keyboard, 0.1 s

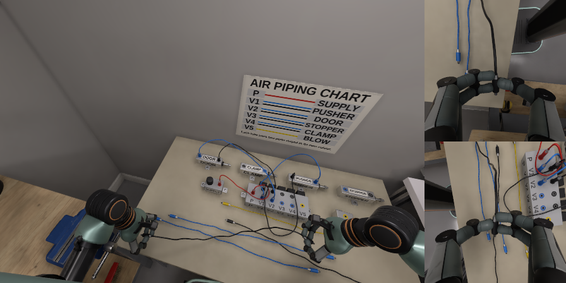R 280 613 147, -35 93 14, 37 0 93, 3, tips 0 -11 128, 12 8 130, -12 10 130. L -210 667 168, 18 98 -4, -21 0 -98, 4, tips 0 12 128, 12 -8 129, -12 -10 130. Base. Camera 769, 0 75 66, 100 0 0

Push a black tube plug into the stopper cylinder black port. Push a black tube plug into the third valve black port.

R> d6 r6 w25 i2 e2 j4 x3 L> d2 r12 w3 q2 l1 x4
